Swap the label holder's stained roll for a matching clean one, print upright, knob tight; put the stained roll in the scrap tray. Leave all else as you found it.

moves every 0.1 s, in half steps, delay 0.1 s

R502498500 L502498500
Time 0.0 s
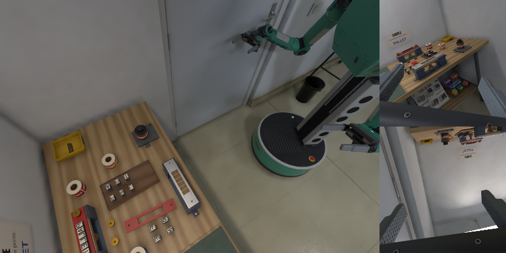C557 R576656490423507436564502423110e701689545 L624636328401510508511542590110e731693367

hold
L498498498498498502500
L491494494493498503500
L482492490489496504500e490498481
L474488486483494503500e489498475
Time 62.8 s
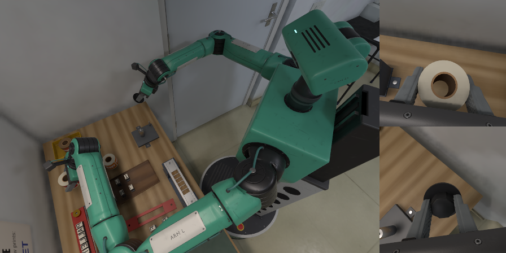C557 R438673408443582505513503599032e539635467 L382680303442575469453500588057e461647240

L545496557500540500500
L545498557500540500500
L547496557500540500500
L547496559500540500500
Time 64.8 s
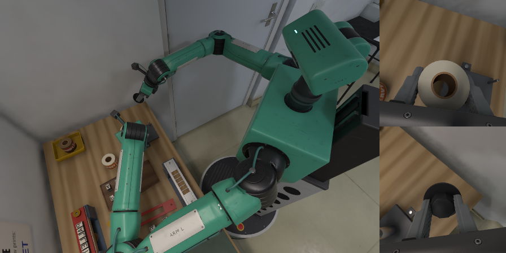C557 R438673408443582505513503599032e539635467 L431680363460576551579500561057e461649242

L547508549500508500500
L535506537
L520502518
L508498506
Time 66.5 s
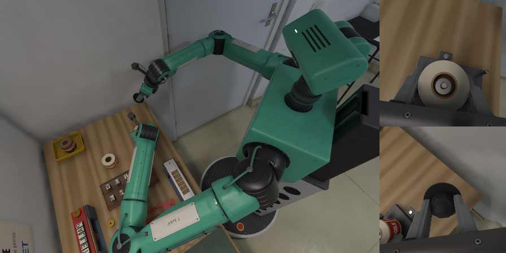C557 R438674408443582505513503599032e539635467 L439698373463576553582500557057e460659250

hold
hold
hold
L502500500500500500513
hold
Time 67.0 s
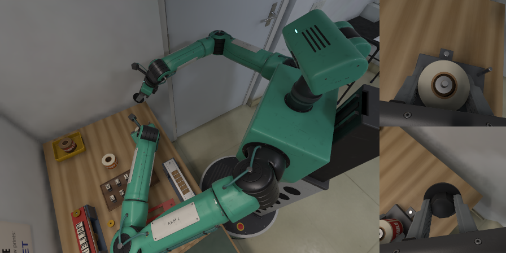C557 R438673408443582505513503599032e539635467 L439700373463576553582500557057e460660250

hold
hold
L504488498
L508474492
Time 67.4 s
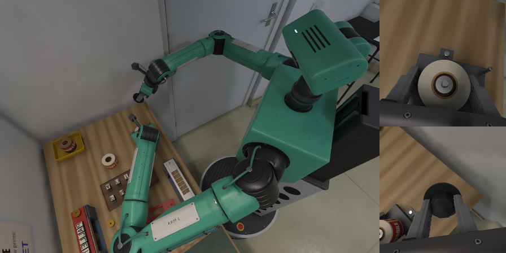C557 R438674408443582505513503599032e539635467 L439700373463576553582500557070e460660250

L512456482
L515440470500498500500
L509434454500494500500
L495436438500490500500
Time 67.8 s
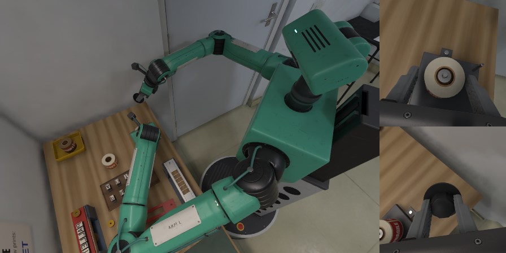C557 R438673408443582505513503599032e539635467 L441690368462576553582500558070e461656247

L478450423500484500504
L464464413500480500500e528460433
R502498494500500498500 L456474407500476498500e534460431
R504498484500496494500 L454476405500476498500
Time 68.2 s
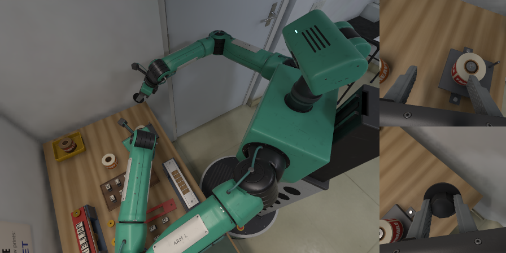C557 R438674408443582505513503599032e539635467 L435681351456576548574500567074e465649234

R505500466502490486500 L456476405498476500504
R507502450503484478500 L456478405498476500500
R508500434505480470500 L456478407498476500500
R510500422505476464500 L458478411500476500500
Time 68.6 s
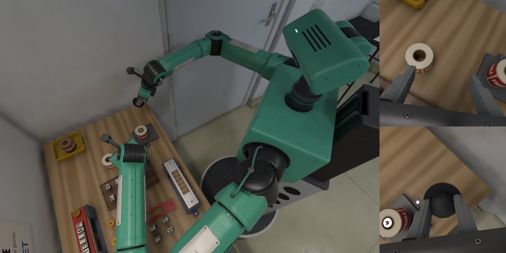C557 R438674400453588502505501600032e535633463 L426677331449576540561499579078e474641220

R510500416505474462500 L466480427500480500500
R512500416503474462500 L475486447498486500500
R512498420505474464500 L487492470498492500503
R510498424505476466500
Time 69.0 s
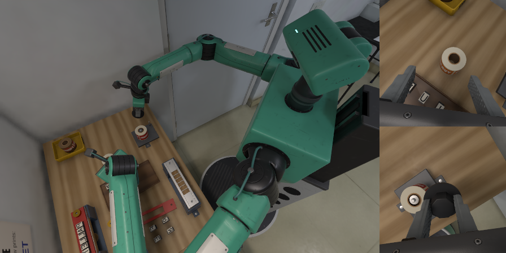C557 R440674383479598498486499599032e523629448 L419674317445577533551500586078e481636212

R510508436503480470500 L502496498
R509522452503484478500
R507534472502490488500
R504536488
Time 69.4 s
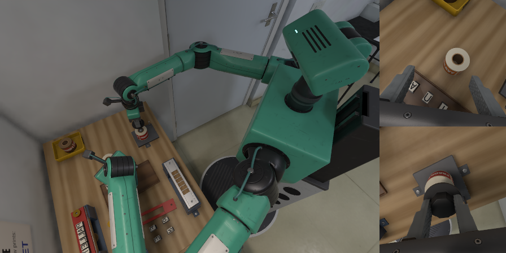C557 R441678371498600500472500596032e515628431 L418673316445577532550500587081e481635212

R502528498500500498500
R502512500
R504502500
R504498500
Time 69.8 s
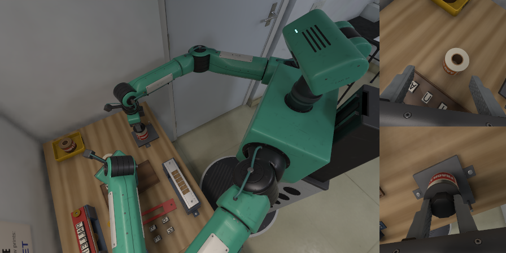C557 R441683370500600500472500596032e514631428 L418673317445577532550500587081e481635212

hold
R502502502
R502508500
R504514500
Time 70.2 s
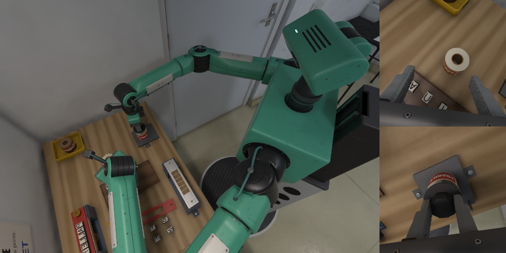C557 R441683370500600500472500596032e514631428 L418673316445577532550500587081e481635212

R504512500
R504510502
R502508502
R502508500
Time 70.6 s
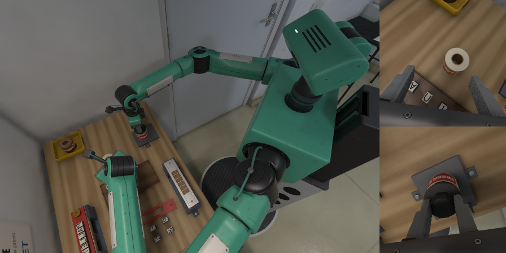C557 R442686370500600500472500596032e514633428 L418673317445577532550500587081e481635212

hold
hold
R502502500498546500500
R502502500500592500500
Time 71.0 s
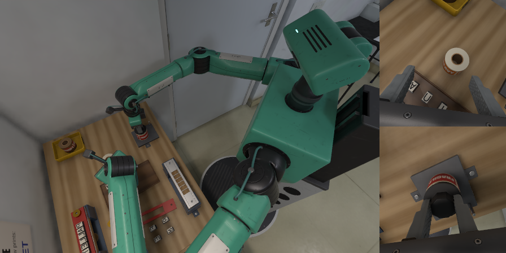C557 R442687370500600500474500597032e514633428 L419673317445577532550500587081e481635212

R502502500500614500500e500516496
R502502500498616500500
R502502500500616500500
R502502500500616498500
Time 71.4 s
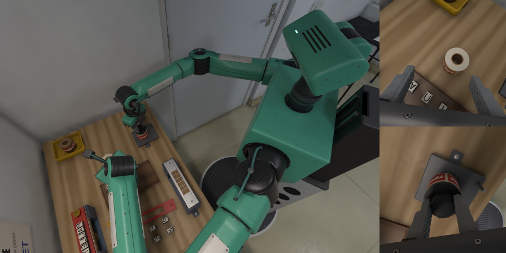C557 R442687370500600500551500586032e514635429 L418673317445577532550500587081e481636212

R502502500498616498500
R502502500500616500500
R502502500500618500500
R502502500500618498500
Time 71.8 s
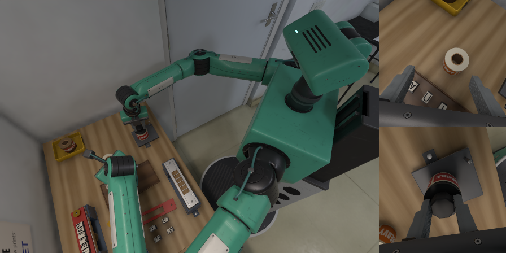C557 R442687370500600500598500520032e514636429 L419673317445577532550500587081e481636212

R502502500500616498500
R500502500498616498500e498520490
R500502500498618498500
R500502500498618498500
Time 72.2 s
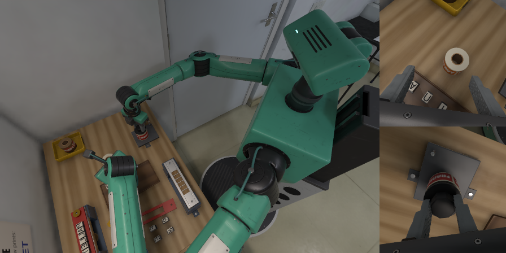C557 R442687370500600500574500433032e515638428 L419673316444577532550500587081e481635212

R500502500498618498500
R500502500498616498500
R500502500498616500500
R500502500498618500500
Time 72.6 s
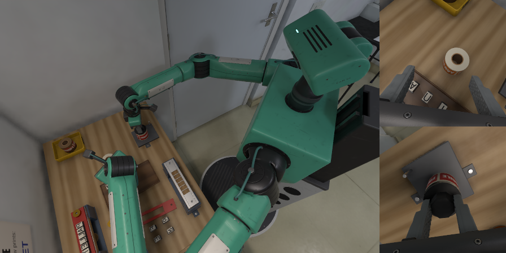C557 R442687370500600500511500401032e515639428 L419673316445577532550500587081e481635212

R500502500500618500500
R500502500500616500500
R500502502498616500500e498518492
R500502502500618500500
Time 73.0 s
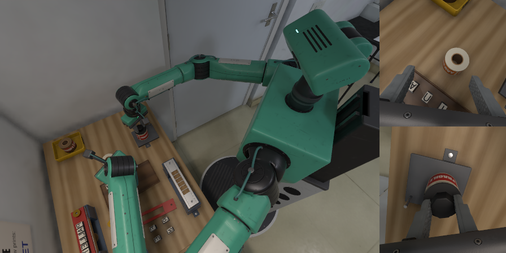C557 R442687370500600500434500425032e515641427 L419673316445577532550500587081e481635212

R500502502500618498500
R500500502500618498500
R500500502500618498500e500520488
R502500502500610498500
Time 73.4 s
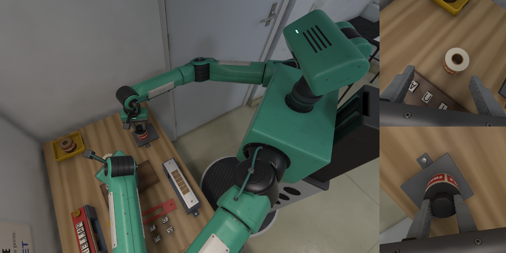C557 R442687370500600500400500499032e515645427 L419673316445577532550500587081e481636212

R502500502500574498500
R502500502500536498500
hold
hold
